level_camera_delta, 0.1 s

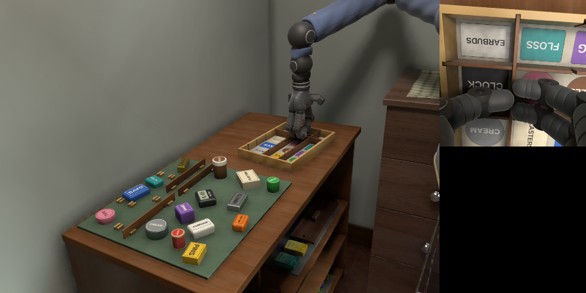R 264 565 1337, 3 100 0, -64 2 -76, 0, tips 0 -10 159, 15 9 160, -15 9 161. Camera 597, -3 40 91, 100 7 0

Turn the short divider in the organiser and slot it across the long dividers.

R500500500500500500501t500497500i500503500m500503500
